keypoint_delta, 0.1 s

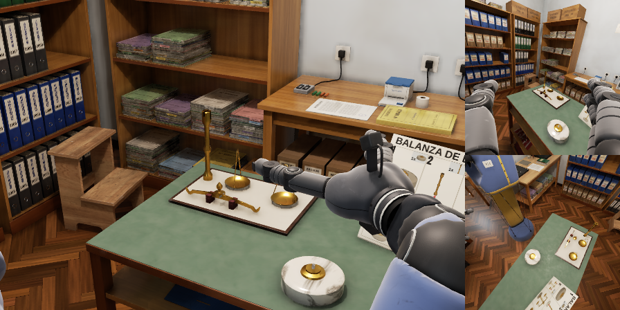R 132 332 719, -31 7 95, 95 -4 31, 152, tips 0 -92 177, 15 90 178, -15 90 178. Base. Camera 1670, 0 41 91, 100 0 0

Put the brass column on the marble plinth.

R501500498500500500500500500 B501506501
